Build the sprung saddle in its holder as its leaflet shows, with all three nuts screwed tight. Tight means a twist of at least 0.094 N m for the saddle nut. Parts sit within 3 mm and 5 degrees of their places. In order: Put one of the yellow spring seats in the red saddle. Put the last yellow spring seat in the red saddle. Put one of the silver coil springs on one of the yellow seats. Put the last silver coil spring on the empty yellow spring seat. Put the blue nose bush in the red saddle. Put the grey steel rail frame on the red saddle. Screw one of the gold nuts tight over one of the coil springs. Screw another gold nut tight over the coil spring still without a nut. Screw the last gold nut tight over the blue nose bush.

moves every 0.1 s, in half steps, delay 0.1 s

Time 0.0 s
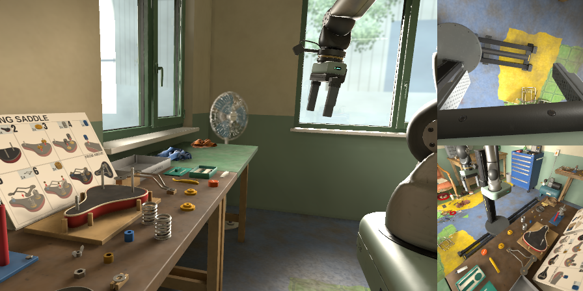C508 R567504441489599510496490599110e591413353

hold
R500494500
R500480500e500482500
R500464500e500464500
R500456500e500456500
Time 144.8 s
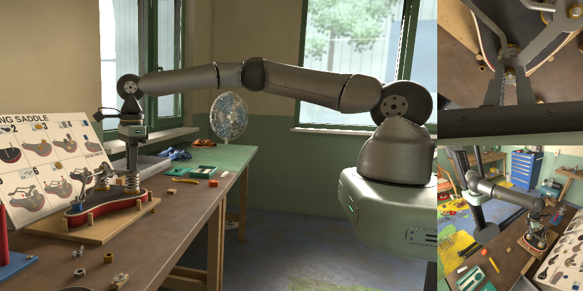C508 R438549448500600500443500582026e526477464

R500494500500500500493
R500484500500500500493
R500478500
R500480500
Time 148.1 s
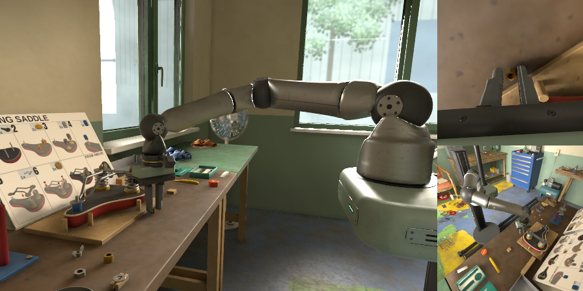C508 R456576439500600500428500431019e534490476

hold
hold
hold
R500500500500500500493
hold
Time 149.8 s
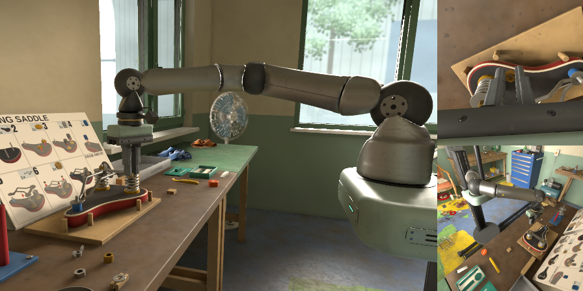C508 R442546428500600500446500416012e525479463

R420510441500480500500e438528399
R427516443501482502500e443532396
R439512454501484502500
R454512469501488502500
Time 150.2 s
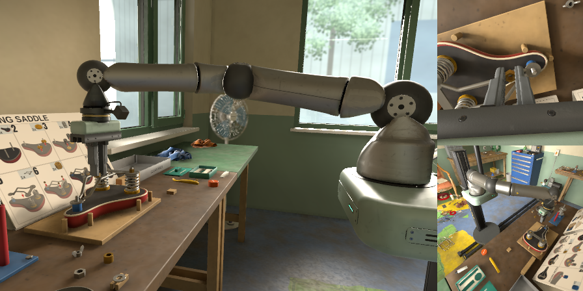C508 R425546416501600499460499409012e512485441

R472508480501492502500
hold
R497500499
hold
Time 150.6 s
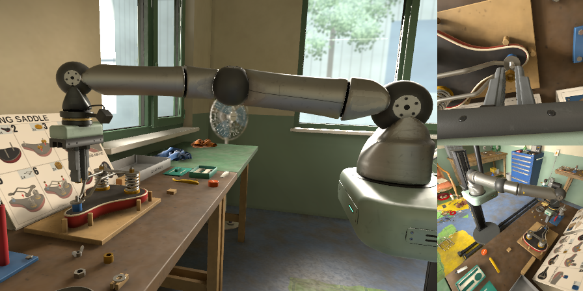C508 R419547411500600500466500406012e507488429

hold
R500500500500454500500
R500500500500408500500
R500500500500394500500e500506500
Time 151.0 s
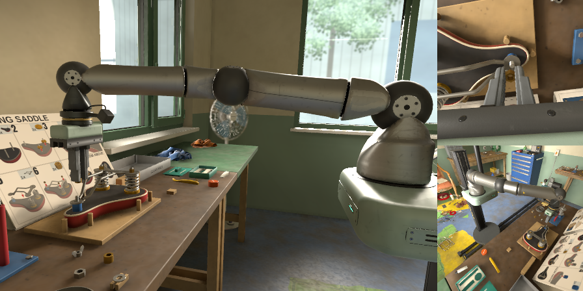C508 R419547411500600500479500402012e507488429

R500500500501392502500
R498500501501392502500
R500500500500392500500
R500500500500390500500e497506499
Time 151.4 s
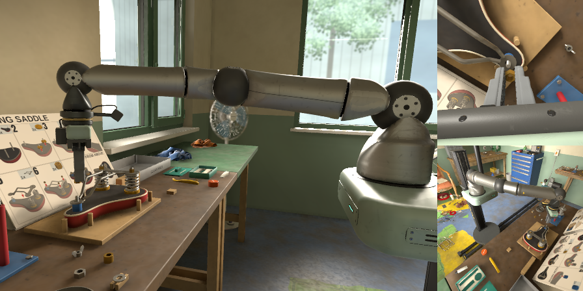C508 R419547411500600500557500418012e507488429

R500500500500390500500
R500500500500390500500
R500500500501390502500e499504503
R500500500501392502500
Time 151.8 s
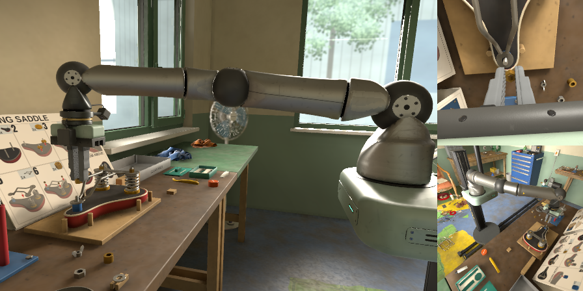C508 R419547411500600500599500487012e507489429

R500500500500392500500
R500500500500390500500
R500500500500392500500e499506503
R500500500500396500500
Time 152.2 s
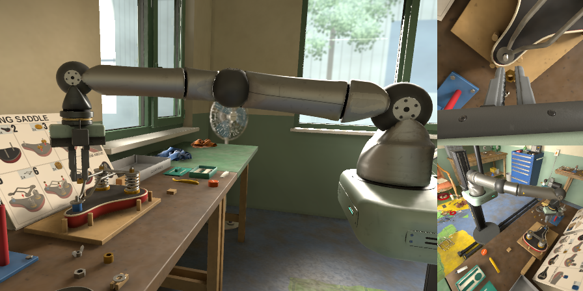C508 R419547411500600500576500564012e507489429

R500502500500402500500
R500500500500416500500
R500498500500432500500
R500500500500458500500
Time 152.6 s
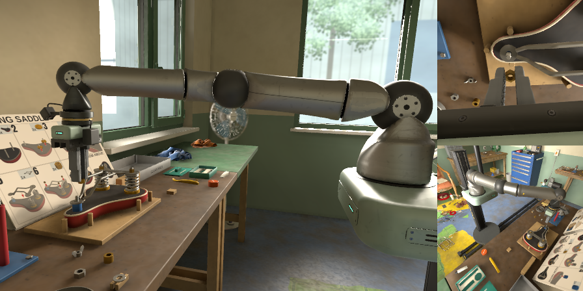C508 R419547411500600500514500599012e507490429

hold
hold
hold
R490516500
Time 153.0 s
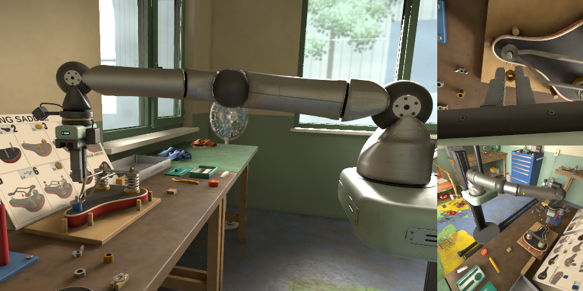C508 R419547411500600500496500600012e507490429

R480532499
R482534498
R491524501
R497518502
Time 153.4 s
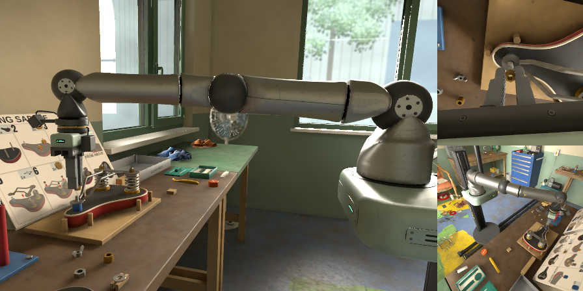C508 R416552411501600500496500600012e505494422

R497516499
R499512498
R500512500
R501512502
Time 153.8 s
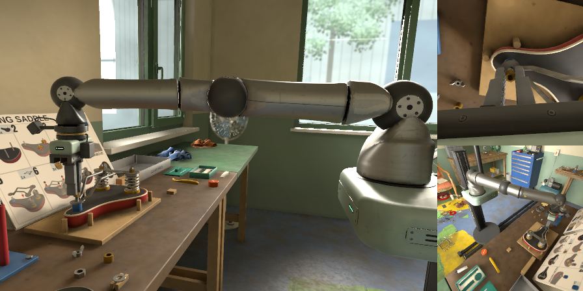C508 R415556411500600500496500600012e505495420

R500510500
R500506500
hold
hold
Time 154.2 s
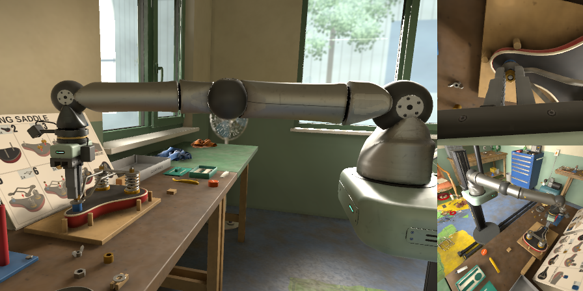C508 R415558411500600500496500600012e505496421

R499502503500540500500
R501502504500582500500
R501502504500598500500e501506509
R501502504500598500500
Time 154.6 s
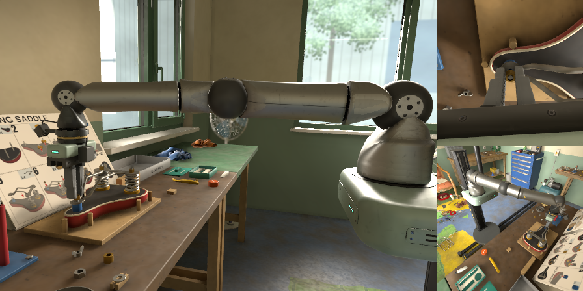C508 R415558411500600500526500597012e505496421

R502502503500598500500
R502502503500600500500
R502502503500600500500
R504502502502598499500e501504509
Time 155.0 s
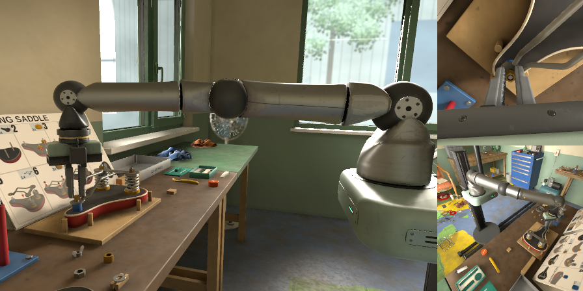C508 R416558412500600500585500553012e506496423

R503502501500598500500
R503502501500598500500
R503502501500598500500
R503502498500600500500
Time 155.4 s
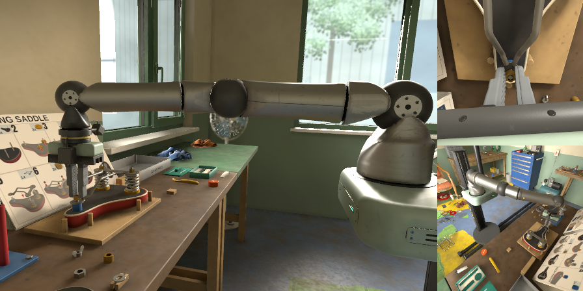C508 R417558412500600500598500481012e506496426

R503502498500600500500e500500507
R503502498500598500500
R502502496500598500500
R501502497500598500500
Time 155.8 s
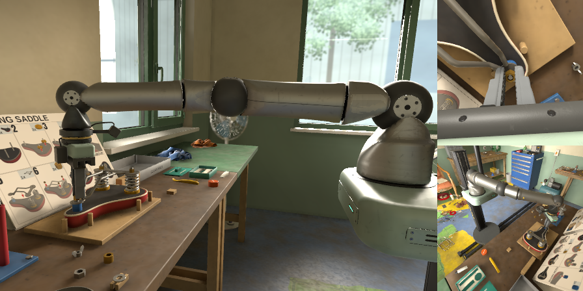C508 R418558412500600500559500419012e507495428

R499502496500598500500e498506497
R499502496500600500500
R499502496500600500500
R498502497500598500500
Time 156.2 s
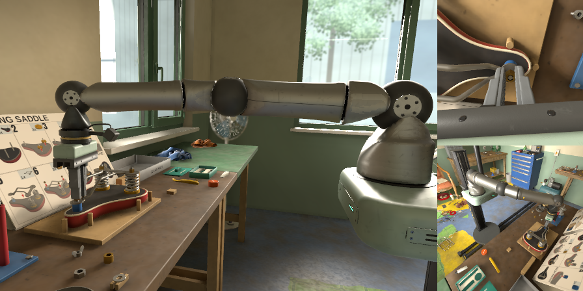C508 R418558411500600500487500401012e506495427

R498502497500598500500
R496502498500598500500e499504491
R496502498500600500500
R494502499498600501500
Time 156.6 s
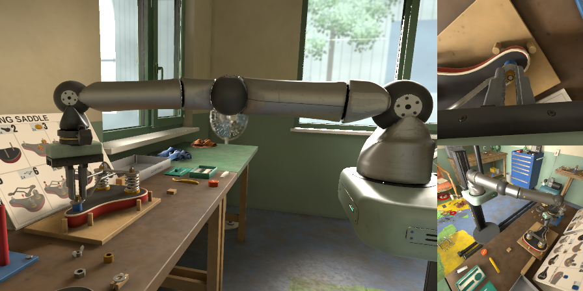C508 R417558410500600500423500436012e506494425

R494500499500598500500
R496500501500598500500
R496500501501598502500e498504497
R494500502501596502500
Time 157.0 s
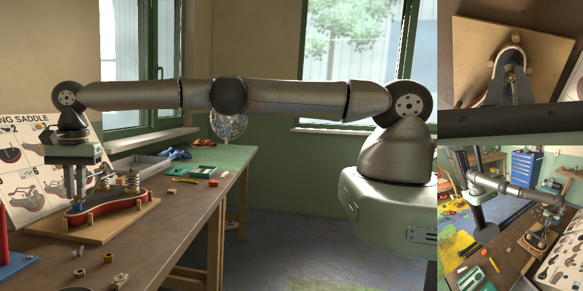C508 R417558410500600500400500505012e506494423

R494500502500594500500
R497500502500586500500
R497500502501552502500
R498500501501518502500
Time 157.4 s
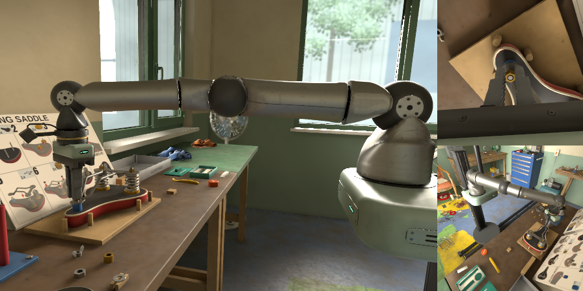C508 R416558410500600500427500569012e505495421

hold
hold
R498500501500498500514
R498500501500500500506
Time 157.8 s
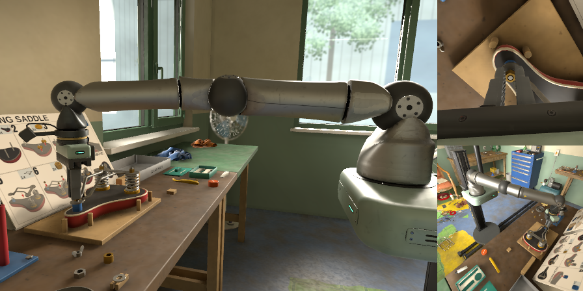C508 R416558410500600500433500574012e505495421

R500500500500500500500
hold
hold
R504500502
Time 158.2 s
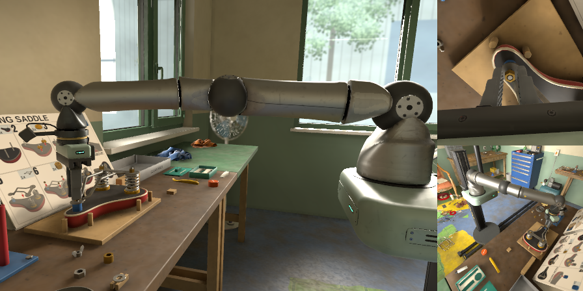C508 R416558410500600500433500574018e505495421

R506498505500492500500
R503498505500454500500
R501500502500414500500e499506506
R501500497500394500500
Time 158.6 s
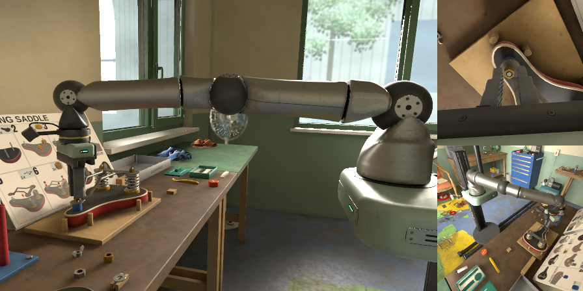C508 R416558411500600500422500563018e506494424

R500500500500390500500
R500498500500392500500
R500500500500392500500
R500500500500390500500e497506499
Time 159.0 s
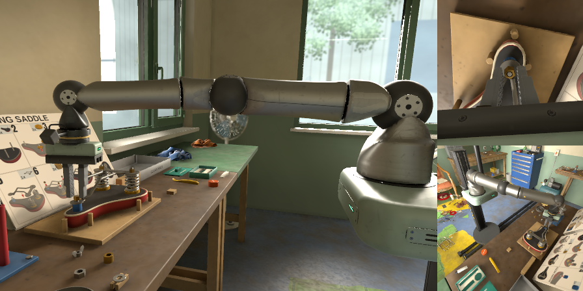C508 R416557411500600500401500487018e506494424

R500500500500390500500
R500500500500392500500
R500500500500392500500
R500500500500390500500e496506498
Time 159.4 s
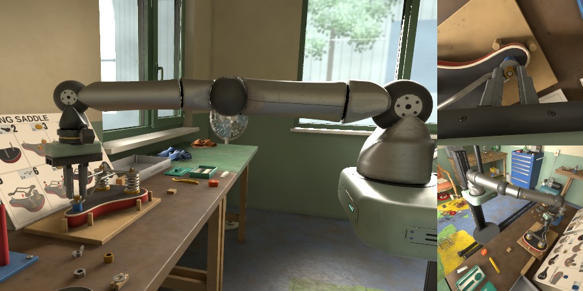C508 R416557411500600500443500418018e506494425

R500500500500390500500
R501500502500392500500
R500500500500390500500
R500500500500390500500
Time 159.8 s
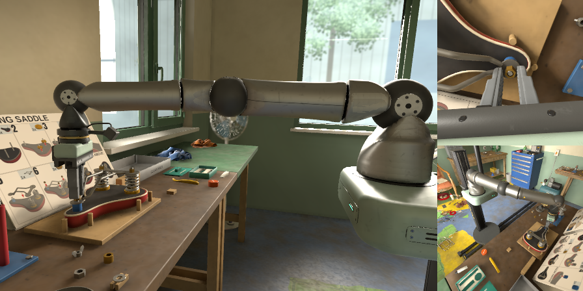C508 R416557411500600500522500402018e506495425

R500500500501392502500e500506500
R500498500501392502500
R502498499502390499500
R500496500500390500500
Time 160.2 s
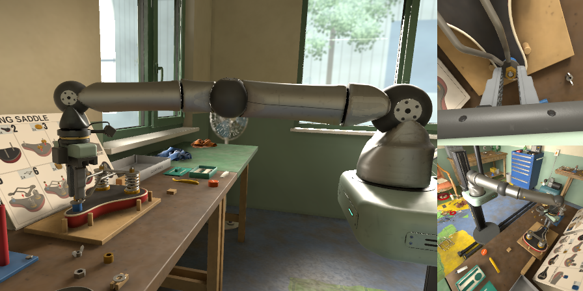C508 R416558411500600500587500450018e506496425

R500502500500390500500
R500502500500392500500e499504503
R499500498500392500500
R498502501500396500500
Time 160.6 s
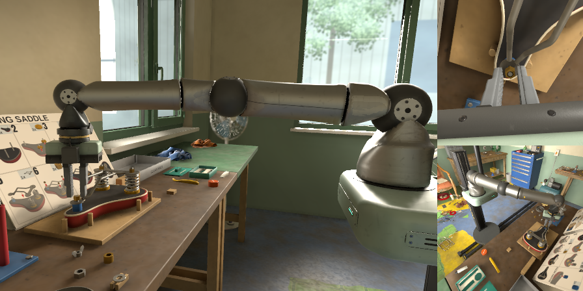C508 R417557411500600500595500531018e506495424

R500502500500400500500
R500500500500410500500e502506503
R500500500500424500500
R500502500500454500500
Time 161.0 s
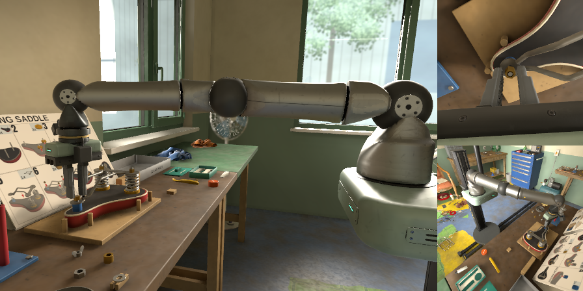C508 R416557411500600500549500587018e506496424

hold
hold
R500500500500500500493
hold
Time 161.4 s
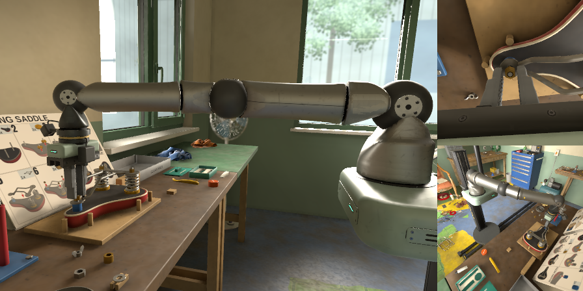C508 R416558411500600500530500595018e506496424

R500500500500502500496
hold
R500500500500508500496
R500500500500546500500
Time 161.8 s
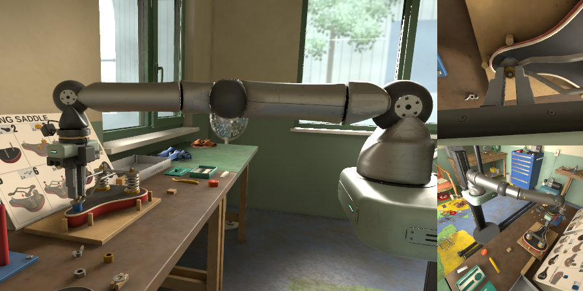C508 R417558411500600500531500595012e506496424

R500500500500586500500
R500500500500604500500
R500500500500608500500e501500502
R500500500500610500500
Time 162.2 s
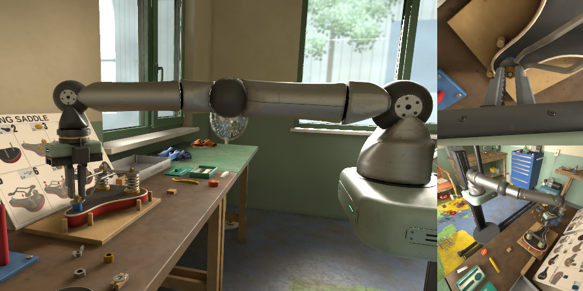C508 R417558411500600500575500566012e506495424

R500500500500610500500
R500500500500610500500e497502499
R500500500500610500500
R500500500500610500500
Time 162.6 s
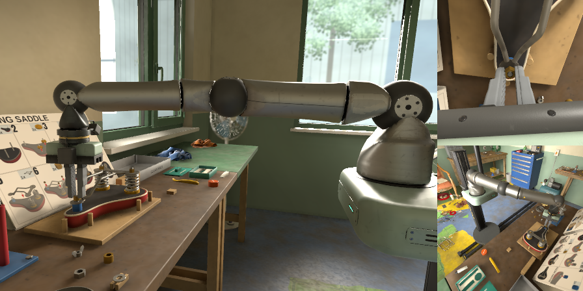C508 R417558411500600500599500488012e506496424

R500500500500608500500
R500500500500608500500e497504499
R498500501500610500500
R498500501500610500500
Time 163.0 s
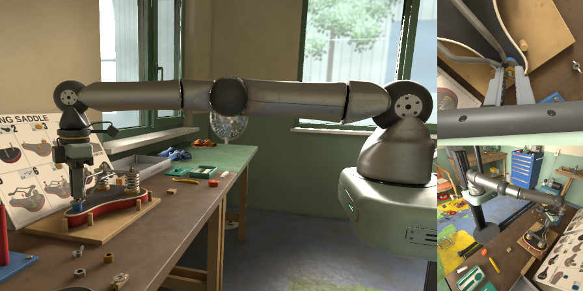C508 R417558411500600500559500419012e506495425

R498500501500608500500
R498500501500608500500
R498500501500610500500e501504502
R498500501501610502500
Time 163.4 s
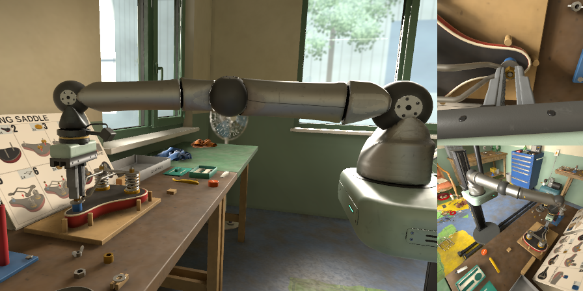C508 R417558411500600500480500402012e506495424

R498500501501610502500
R498500501500610500500
R498500501500608500500
R498500501500610500500e500504500
